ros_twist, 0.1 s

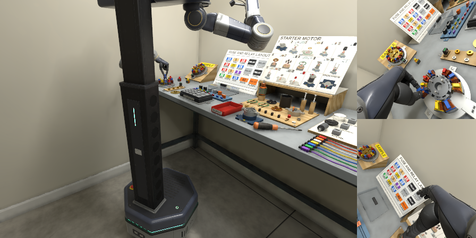R 462 -372 1237, 0 0 -100, 100 0 0, 96, tips 15 -12 123, 21 106 124, 4 106 125, -13 107 122, -28 104 102. L 525 274 942, 4 -5 -100, -61 79 -6, 0, tips 16 -37 125, 17 -55 126, 7 -46 62, -10 -43 56, -22 -41 51. Base. Camera -862 -655 1267, 79 46 -40, 50 -87 -1

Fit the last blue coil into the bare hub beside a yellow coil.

right_twist: {linear: {x: 0.000, y: 0.000, z: 0.000}, angular: {x: 0.00, y: 0.00, z: 0.00}}
right_gripper: {position: 0.096}
right_thumb: {thumb_x: 0.000, thumb_y: 0.000, thumb_z: 0.000}
right_index: {index_x: 0.000, index_y: 0.000, index_z: 0.000}
right_middle: {middle_x: 0.000, middle_y: 0.000, middle_z: 0.000}
right_ring: {ring_x: 0.000, ring_y: 0.000, ring_z: 0.000}
right_little: {little_x: 0.000, little_y: 0.000, little_z: 0.000}
left_twist: {linear: {x: 0.000, y: 0.002, z: -0.017}, angular: {x: 0.00, y: 0.00, z: 0.00}}
left_gripper: {position: 0.000}
left_thumb: {thumb_x: 0.000, thumb_y: 0.000, thumb_z: 0.000}
left_index: {index_x: 0.000, index_y: 0.000, index_z: 0.000}
left_middle: {middle_x: 0.000, middle_y: 0.000, middle_z: 0.000}
left_ring: {ring_x: 0.000, ring_y: 0.000, ring_z: 0.000}
left_little: {little_x: 0.000, little_y: 0.000, little_z: 0.000}
cmd_vel: {linear: {x: 0.000, y: 0.000}, angular: {z: 0.00}}
